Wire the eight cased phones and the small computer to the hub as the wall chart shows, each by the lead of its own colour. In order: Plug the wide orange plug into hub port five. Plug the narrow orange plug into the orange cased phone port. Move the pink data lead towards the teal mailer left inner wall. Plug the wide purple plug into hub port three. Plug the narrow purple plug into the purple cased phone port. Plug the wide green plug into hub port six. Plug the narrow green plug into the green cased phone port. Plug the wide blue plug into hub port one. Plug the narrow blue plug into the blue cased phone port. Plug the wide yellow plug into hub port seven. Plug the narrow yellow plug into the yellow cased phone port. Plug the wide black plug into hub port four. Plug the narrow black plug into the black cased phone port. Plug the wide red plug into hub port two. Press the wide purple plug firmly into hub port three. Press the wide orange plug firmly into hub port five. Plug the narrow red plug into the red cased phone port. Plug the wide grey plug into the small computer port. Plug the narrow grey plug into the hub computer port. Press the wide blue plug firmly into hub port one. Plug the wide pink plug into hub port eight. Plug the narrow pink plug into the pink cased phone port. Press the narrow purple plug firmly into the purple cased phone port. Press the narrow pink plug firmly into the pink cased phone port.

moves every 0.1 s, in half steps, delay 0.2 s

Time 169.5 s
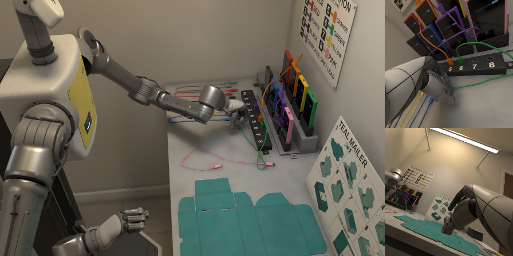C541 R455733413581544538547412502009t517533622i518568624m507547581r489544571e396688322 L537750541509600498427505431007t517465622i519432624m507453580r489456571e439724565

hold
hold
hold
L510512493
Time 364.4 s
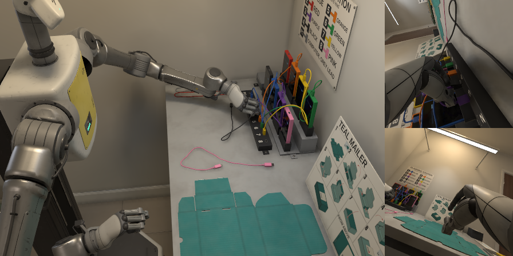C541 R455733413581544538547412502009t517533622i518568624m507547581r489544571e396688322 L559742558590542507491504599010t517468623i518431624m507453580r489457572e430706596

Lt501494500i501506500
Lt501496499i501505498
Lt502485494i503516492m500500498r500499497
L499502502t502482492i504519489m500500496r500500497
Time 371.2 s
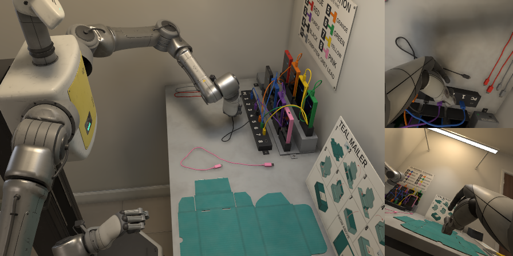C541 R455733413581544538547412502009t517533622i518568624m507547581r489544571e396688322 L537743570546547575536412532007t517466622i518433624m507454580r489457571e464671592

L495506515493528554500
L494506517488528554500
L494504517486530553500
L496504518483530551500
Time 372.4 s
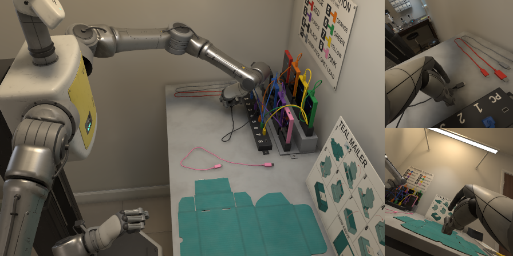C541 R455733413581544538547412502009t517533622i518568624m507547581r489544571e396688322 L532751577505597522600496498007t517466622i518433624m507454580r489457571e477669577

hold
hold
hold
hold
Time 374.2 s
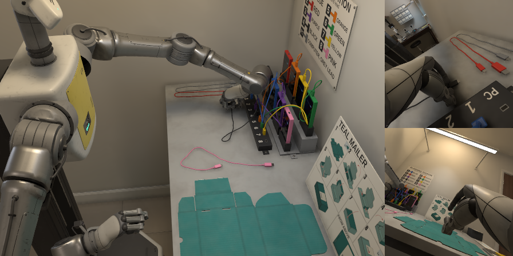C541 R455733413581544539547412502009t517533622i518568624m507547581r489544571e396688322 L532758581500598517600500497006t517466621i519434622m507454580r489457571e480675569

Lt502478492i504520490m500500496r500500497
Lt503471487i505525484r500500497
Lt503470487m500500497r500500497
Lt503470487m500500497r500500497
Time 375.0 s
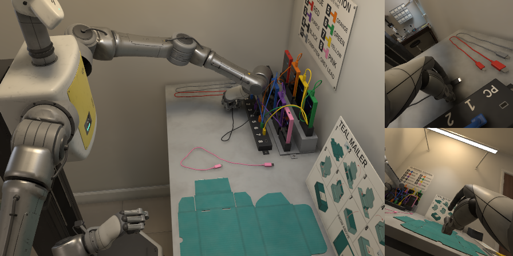C541 R455733413581544538547412502009t517533622i518568624m507547581r489544571e396688322 L533758581501598517600500497000t519458618i520443619m507453573r489457564e480675569

L495480502t501485496i502512495r500499499
L495448502t501485495m500499500r500499500
L495422502t502483493i503515492m500500501e498442537
L496440500t502482492i503517490e501452521
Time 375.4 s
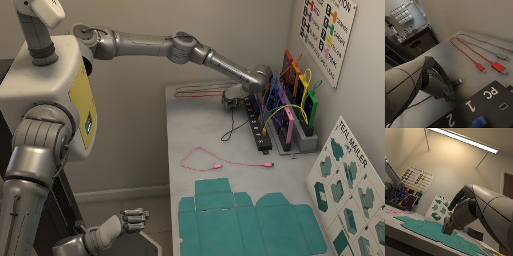C541 R455733413581544538547412502009t517533622i518568624m507547581r489544571e396688322 L533754581500599517600500497000t519457621i521443622m507452570r489455562e479672573

Lt502481491i503518489
L498496499t502479490i504519488
Lt502478489m500499500
Lt502483492i503515491m500499498r500499498
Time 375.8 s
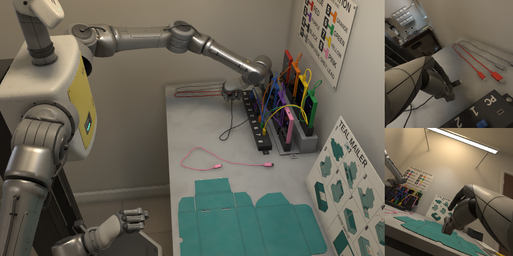C541 R455733413581544538547412502009t517533622i518568624m507547581r489544571e396688322 L532747581501599517600500496000t518457622i520443622m507453571r489455563e478666576

Lt502484493i503514492
L496490503500496496500t502484493m500500498
L496476503501492487500t502484493
L494454504502484477500t502482491i504517490m500500499
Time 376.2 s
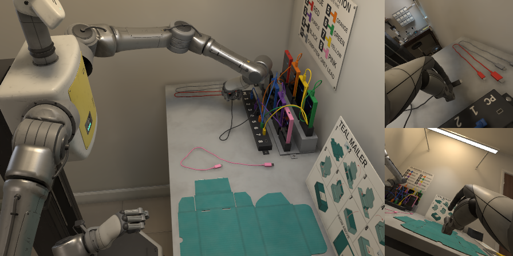C541 R455733413581544538547412502009t517533622i518568624m507547581r489544571e396688322 L532746581501599517600500497000t518457622i520443623m507452569r489454561e479666576

L488430503503476466500t502484492i503515491
L485414504504470458500t502480490i504519489
L487408505504466453500t503477488i505522486
L495412506501464454500t503473485i505525482e436440565
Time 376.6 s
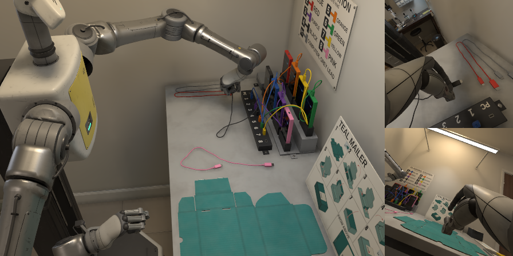C541 R455733413581544539547412502009t517533622i518568624m507547581r489544571e396688322 L532733582521595522596476512000t518457622i520443623m507452568r489454561e468655593

L506418507501464454500t504470482i506527479
L516424508500462453500t504469481i507528478
L524432509495462454500t504468481
L533438509491462454500t504468481i507529477
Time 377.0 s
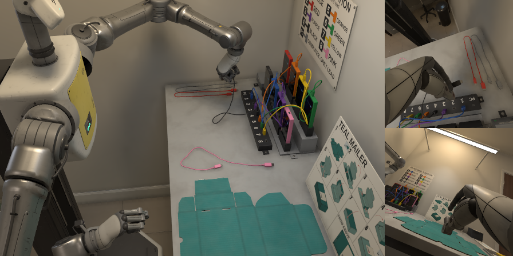C541 R455733413581544538547412502009t517533622i518568624m507547581r489544571e396688322 L534715583544583533576446535000t518456622i520443624m507452568r489454561e455644605

L540446508489464453500t504467480i507530476
L550456506486464454500t505467479i508531475
L558466503483466452500t505466478i508531474
L564474501478468452500t505465477i508532473
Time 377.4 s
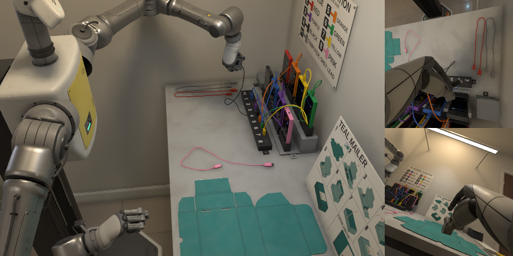C541 R455733414581544538547412502009t517533622i518568624m507547581r489544571e396688322 L543703586559569542542429556000t519456623i520443624m507452568r489454561e448642610

L564482501474472452500t505465477
L564490505469474453500t505465477
L559496510467478453500t505465477
L555502515465480453500t505465477r500500499
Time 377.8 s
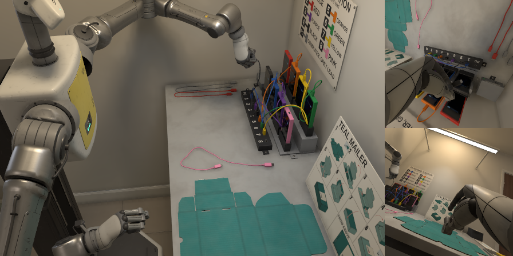C541 R455733413581544538547412502009t517533622i518568624m507547581r489544571e396688322 L556699586569557545508432573000t519456623i520442624m507452568r489454561e446645611

L548508516461484451500t505465477
L539514516458490452500t505465477
L531518514458494452500t505465477
L520520514462496454500t505465477
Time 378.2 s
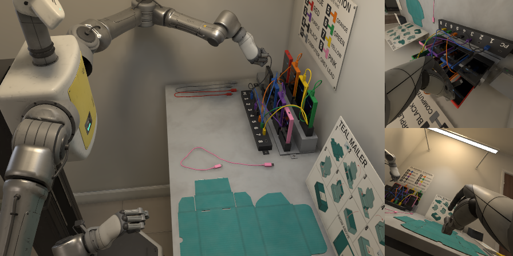C541 R455733413581544538547412502009t517533622i518568624m507547581r489544571e396688322 L569699589581543541476461589000t519456623i520442624m507452568r489454560e440659613

L510522511464496459500t505465477
L502520510470498466500t505465477
L497518507477498474500t505465477
L496516505486498482500t505465477
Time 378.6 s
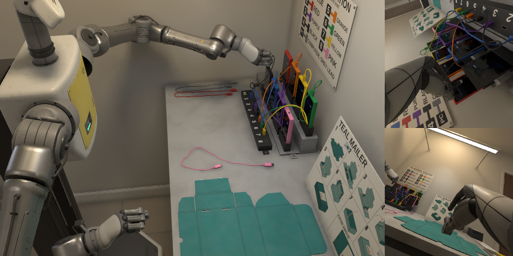C541 R455733414581544538547412502009t517533622i518568624m507547581r489544571e396688322 L573702591589530534467491594000t519456623i520442624m507452568r489454560e435674612

L496516503493498490500t505465477
L497512501t505465477
Lt505465477
Lt505465477
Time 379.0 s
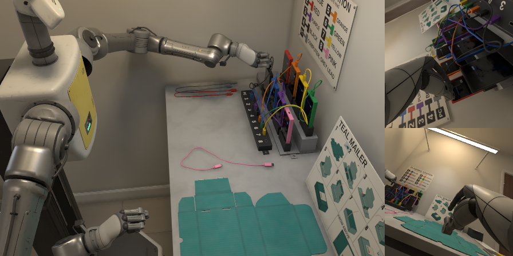C541 R455733414581544538547412502009t517533622i518568624m507547581r489544571e396688322 L572705592591524533466503594000t519456623i520442624m507452568r489454560e432685609

L498500499t504469481i507529477m500499499r499499500
Lt503474485i505525482m500499498r499499498
L499500497502506501500t502479489i504521487m500499497
L501502494501518503500t502482491i503517489m500500499r500499499
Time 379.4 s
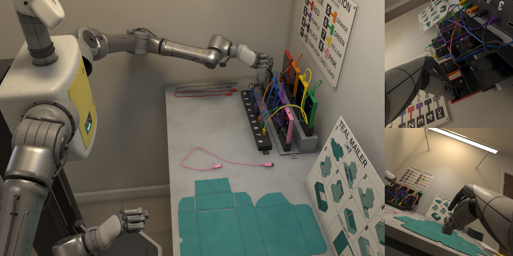C541 R455733414581544538547412502009t517533622i518568624m507547581r489544571e396688322 L573706592591524533465503594000t519456623i520442624m507451567r489453560e432686608

L499504502500518504500t502481490i503519488r500500501
L495506511t502480490m500500502
L494506504t502481490i503519488
Lt503479489i504521486
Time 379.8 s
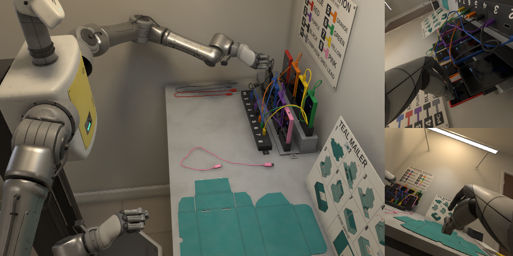C541 R455733413581544538547412502009t517533622i518568624m507547581r489544571e396688322 L573707592594525524474502597000t519456623i520442624m507451566r488453559e435672612

Lt503475486i504524483
Lt504472484i506527480
Lt504469481i507530477
Lt505466477i508532473
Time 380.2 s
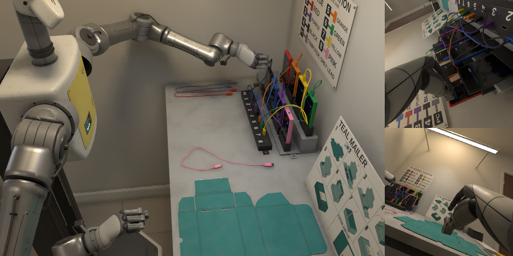C541 R455733414581544538547412502009t517533622i518568624m507547581r489544571e396688322 L573707592594525524474502597000t519456623i520442624m507451567r488453559e435671612

Lt505464476i508533471
L498504499t505464476
L497508496499498497500t505464476
L495512496498494495500t505465476
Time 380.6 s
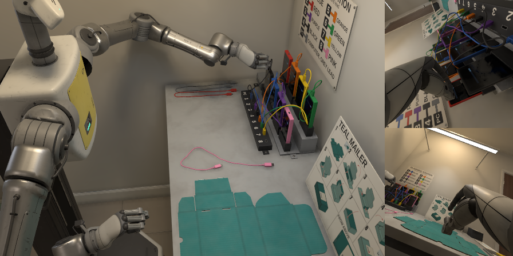C541 R455733413581544538547412502009t517533622i518568624m507547581r489544571e396688322 L573707592594525524474502597000t519455623i519442624m507451567r488453559e435671612

L496514498t505465476
L497518501t505465476
L500522500t505465476
L498524499t505465476
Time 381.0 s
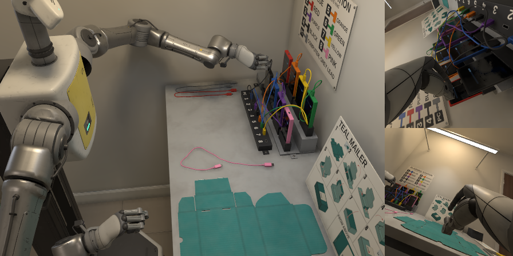C541 R455733413581544538547412502009t517533622i518568624m507547581r489544571e396688322 L572707592594522526472504596000t519455623i520442624m507451567r488453559e434678611

L498526499t505465476
Lt505465476
Lt505465476
Lt505465476
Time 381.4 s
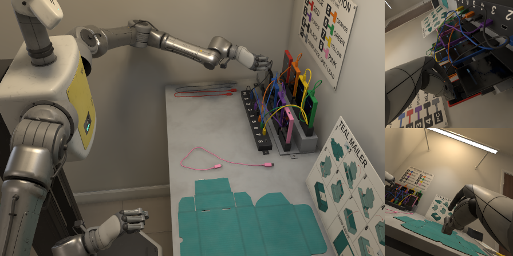C541 R455733413581544538547412502009t517533622i518568624m507547581r489544571e396688322 L572708591594522526472504596000t519455623i520442624m507451567r488453559e434678611

Lt505465476
Lt505465476
Lt505465476
Lt505465476
Lt505465476
Lt505465476
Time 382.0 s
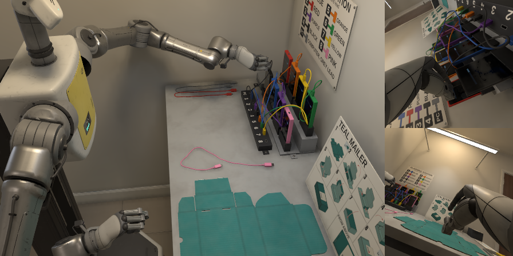C541 R455733413581544538547412502009t517533622i518568624m507547581r489544571e396688322 L572708592594522526472504596000t519455623i519442624m507451567r488453559e434678611

Lt505465476
Lt505465476
Lt505465476
L498518499t505465476
Lt505465476
Lt505465476
Lt505465476
Lt505465476
Lt505465476
Lt505465476
Lt505465476
Lt505465476
Lt505465476
Lt505465476
Lt505465476
Lt505465476
Lt505465476
Lt505465476
Lt505465476
Lt505465476
Lt505465476
Lt505465476
Lt505465476
Lt505465476
Lt505465476
Lt505465476
Lt505465476
Lt505465476
Lt505465476
Lt505465476
Lt505465476
Lt505465476
Lt505465476
Lt505465476
Lt505465476
Lt505465476
Lt505465476
Lt505465476
Lt505465476
Lt505465476
Lt505465476
Lt505465476
Lt505465476
Lt505465476
Lt505465476
Lt505465476
Lt505465476
Lt505465476
Lt505465476
Lt505465476
Lt505465476
Lt505465476
Lt505465476
Lt505465476
Lt505465476
Lt505465476
Lt505465476
Lt505465476
Lt505465476
Lt505465476
Lt505465476
Lt505465476
Lt505465476
Lt505465476
Lt505465476
Lt505465476
Lt505465476
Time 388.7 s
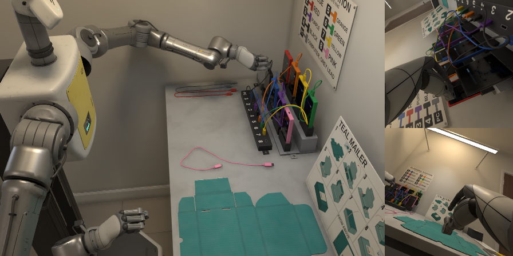C541 R455733413581544538547412502009t517533622i518568624m507547581r489544571e396688322 L572708592594522526472504596000t519455623i519442624m507451567r488453559e434678611

Lt505465476
Lt505465476
Lt505465476
Lt505465476
Lt505465476
Lt505465476
Lt505465476
Lt505465476
Lt505465476
Lt505465476
Lt505465476
Lt505465476
Lt505465476
Lt505465476
Lt505465476
Lt505465476
Lt505465476
Lt505465476
Lt505465476
Lt505465476
Lt505465476
Lt505465476
Lt505465476
Lt505465476
Lt505465476
Lt505465476
Lt505465476
Lt505465476
Lt505465476
Lt505465476
Lt505465476
Lt505465476
Lt505465476
Lt505465476
Lt505465476
Lt505465476
Lt505465476
Lt505465476
Lt505465476
Lt505465476
Lt505465476
Lt505465476
Lt505465476
Lt505465476
Lt505465476
Lt505465476
Lt505465476
Lt505465476
Lt505465476
Lt505465476
Lt505465476
Lt505465476
Lt505465476
Lt505465476
Lt505465476
Lt505465476
Lt505465476
Lt505465476
Lt505465476
Lt505465476
Lt505465476
Lt505465476
Lt505465476
Lt505465476
Lt505465476
Lt505465476
Lt505465476
Lt505465476
Lt505465476
Lt505465476
Lt505465476
Lt505465476
Lt505465476
Lt505465476
Lt505465476
Lt505465476
Lt505465476
Lt505465476
Lt505465476
Lt505465476
Lt505465476
Lt505465476
Lt505465476
Lt505465476
Lt505465476
Lt505465476
Lt505465476
Lt505465476
Lt505465476
Lt505465476
Lt505465476
Lt505465476
Lt505465476
Lt505465476
Lt505465476
Lt505465476
Lt505465476
Lt505465476
Lt505465476
Lt505465476
Lt505465476
Lt505465476
Lt505465476
Lt505465476
Lt505465476
Lt505465476
Lt505465476
Lt505465476
Lt505465476
Lt505465476
Lt505465476
Lt505465476
Lt505465476
Lt505465476
Lt505465476
Lt505465476
Lt505465476
Lt505465476
L498516499t505466478i508533472m500501500r500501501
L496508498t503475484i506525481m499501503r501502503
L495500497t500495495i501506494m499501506r501503507
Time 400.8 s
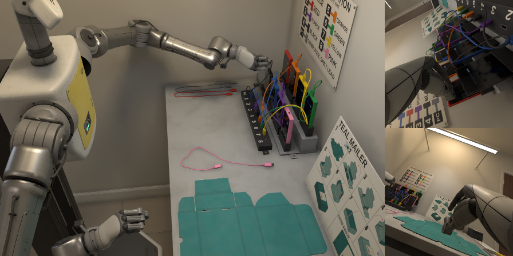C541 R455733413581544538547412502009t517533622i518568624m507547581r489544571e396688322 L572708592594522526472504596000t519455623i519442624m507451567r488453560e434678611

L496498498500500500500t498510499i499491499m499501510r500500508
Lt498511500i498488500m500500507r500500507
Lt498513501i498487502m500500503r500501505
Lt499507501i499491501m500500502r500502503
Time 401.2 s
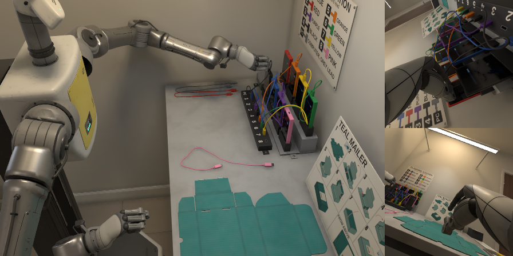C541 R455733414581544538547412502009t517533622i518568624m507547581r489544571e396688322 L572709591594523526472504596002t518462622i519436623m507453576r489455568e433678611

Lt500502500m500500502
L496498498t500499500
L486496496t500498500m500500502
L476494491499500502500i499500500
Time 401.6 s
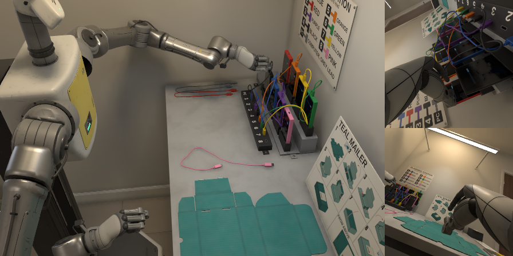C541 R455733414581544538547412502009t517533622i518568624m507547581r489544571e396688322 L572708591594523526472504596012t517469622i518428624m507452578r489457571e433679611

L466490488495496506500i500501500
L459490488489490515500i500502500
L461496493477480525500i500503500
L464502501470472532500i500503500
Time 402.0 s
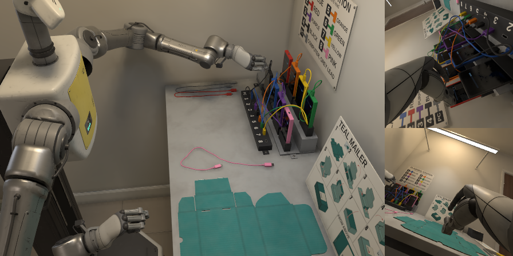C541 R455733414581544538547412502009t517533622i518568624m507547581r489544571e396688322 L566707590591529528469506595010t517467622i518428624m507453580r489457571e426683612

L467508509464468534500
L467510513461464531500e491554472
L469512514461462526500e497554468
L471514515462460524500e502548468
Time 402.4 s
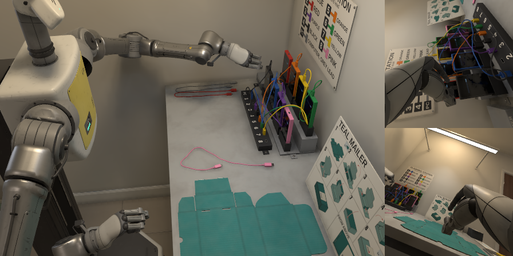C541 R455733413581544538547412502009t517533622i518568624m507547581r489544571e396688322 L558710591574557536446519582009t517467622i518431624m507453580r489457571e423694607

L473516516461460522500e506544468
L475518517462458520500
L476520518463456518500
L479520517462456515500
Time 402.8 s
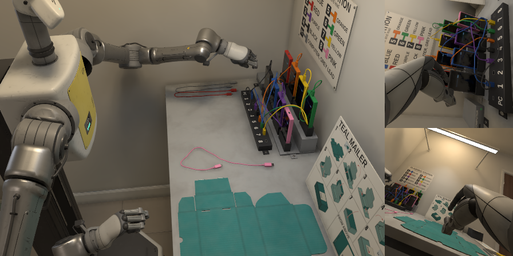C541 R455733414581544538547412502009t517533622i518568624m507547581r489544571e396688322 L551715595552578535422528556009t517467622i518431624m507453580r489457571e423704601

L479520517464454512500
L478522518464452510500
L480524519467452509500
L483526518468452507500
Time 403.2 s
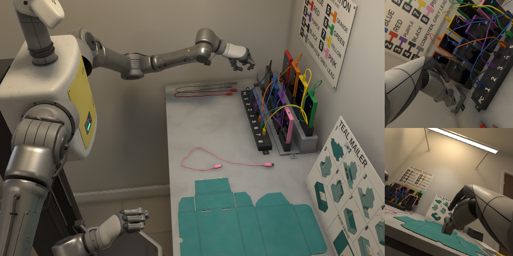C541 R455733414581544538547412502009t517533622i518568624m507547581r489544571e396688322 L546720599534591525406530518009t517467622i518431624m507453580r489457571e424712593

L483526518467450504500
L480528519468450503500
L480528519471450502500
L483530518471448500500
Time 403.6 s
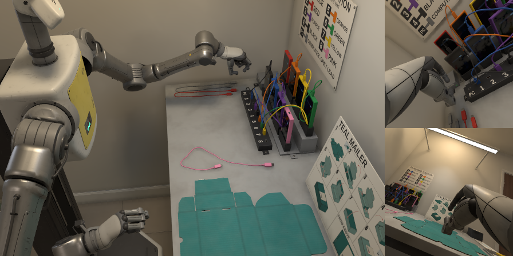C541 R455733413581544538547412502009t517533622i518568624m507547581r489544571e396688322 L542725602524596513405526482009t517467622i518431624m507453580r489457571e426717586

L484532519473448496500
L484532519474448494500
L482534520477446493500
L483534518478446490500
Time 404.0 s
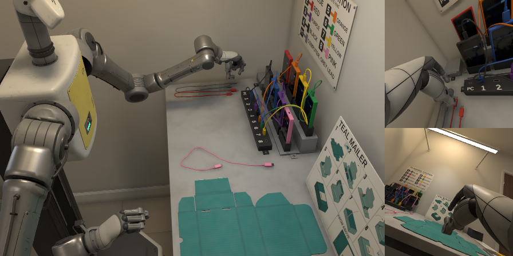C541 R455733413581544538547412502009t517533622i518568624m507547581r489544571e396688322 L538733606524597499423518439009t517467622i518431624m507453580r489457571e429725573

L483536517479446488500
L485538517480446486500
L485538517483446485500
L486538516483448483500
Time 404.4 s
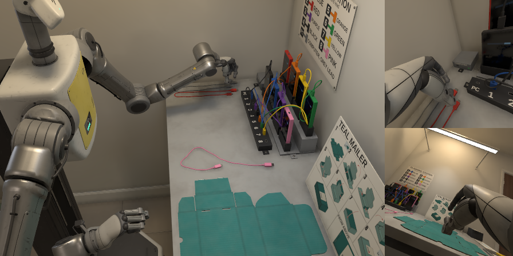C541 R455733413581544538547412502009t517533622i518568624m507547581r489544571e396688322 L535741610533594493455510411009t517467622i518431624m507453580r489457571e431730561

L488536512486452482500
L492532507490458484500e502508472
L494526504493468488500e494504495
L495518502495478491500e495502497
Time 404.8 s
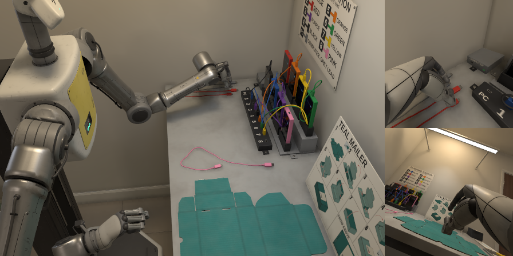C541 R455733413581544538547412502009t517533622i518568624m507547581r489544571e396688322 L532748613546589497489502401009t517467622i518431624m507453580r489457571e432733551

L497508501498488495500
hold
hold
hold
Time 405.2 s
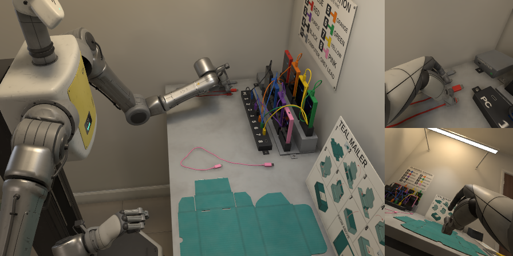C541 R455733413581544538547412502009t517533622i518568624m507547581r489544571e396688322 L532751613550587500500500400009t517467622i518431624m507453580r489457571e431734551

L519512502500506500500
L538524504500510500500
L531528504
L515526500
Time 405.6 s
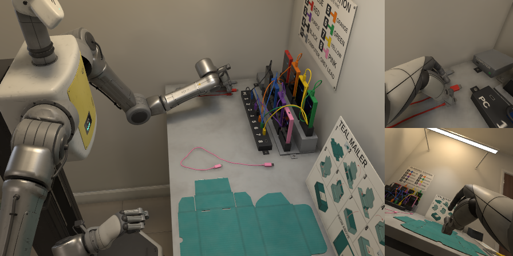C541 R455733413581544538547412502009t517533622i518568624m507547581r489544571e396688322 L536754614550587498496500400009t517467622i518431624m507453580r489457571e433732552

L501524498
L498520499
L496518498
hold
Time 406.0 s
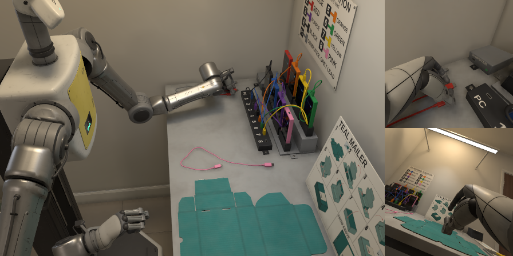C541 R455733413581544538547412502009t517533622i518568624m507547581r489544571e396688322 L538757614550586498496500400008t517466622i518431623m507453580r489457571e434732552

L497518501i500501501
Lt500502501
Lt500500501
Lt500497501i500504501
hold
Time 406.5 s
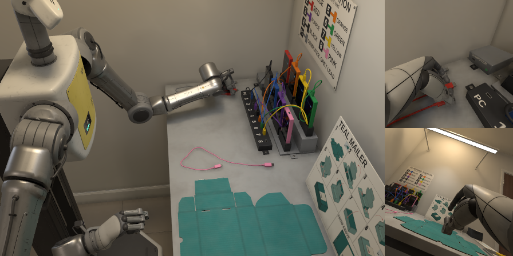C541 R455733413581544538547412502009t517533622i518568624m507547581r489544571e396688322 L538757614550586498496500400007t517466621i518432623m507453580r489457571e434732552

Lt500497501i500504501
Lt500496499i500505498
Lt501482493i503517491m500500498r500500498
Lt503470486i506527482m500500496r500500497
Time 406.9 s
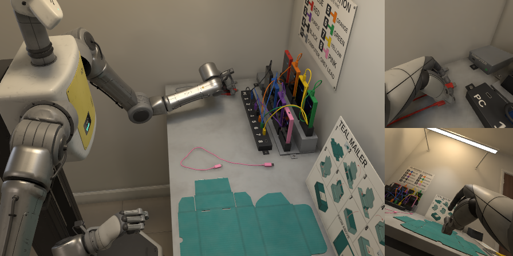C541 R455733413581544538547412502009t517533622i518568624m507547581r489544571e396688322 L538757614550586498496500400005t517465622i519435623m507453580r489457571e434732552

Lt504467484i507529480r500500497
Lt504467484m500500497r500500497
Lt504467485m500500497r500500497
L496512503t504468485m500500497r500500497
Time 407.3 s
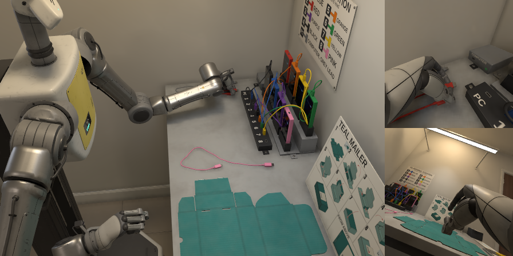C541 R455733413581544538547412502009t517533622i518568624m507547581r489544571e396688322 L538758613550586498496500400002t518463620i519437622m507453576r489457568e434732552

L496500503t504468485i507529480m500500497r500499497
L498482504t504468484m500500497r500499497
L498448504t504468484i507529479m500500497r500499497
L497422501t503472487i506526483m500500497r500499497e512490512
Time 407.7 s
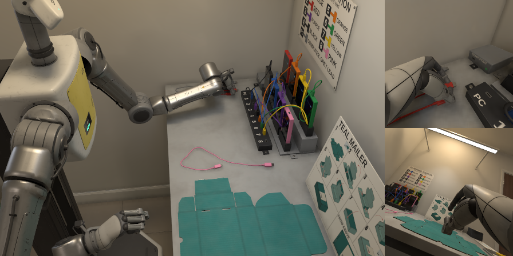C541 R455733413581544538547412502009t517533622i518568624m507547581r489544571e396688322 L538757613550587497496500400002t518462621i519436623m507453572r489456564e434732551

L496440498t502477490i505522487m500500497r500499497
Lt502478490m500499497r500499498
L499496502t502478490r500498499
Lt501483493i503517491m500499498r500498499
